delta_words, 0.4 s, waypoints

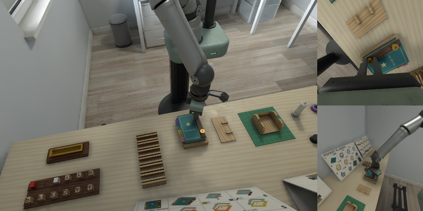R 111 645 452, 0 100 0, -30 0 -95, 17. Base. Camera 717, -6 78 62, 100 8 0

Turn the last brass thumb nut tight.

R left 1 cw 3 open 12
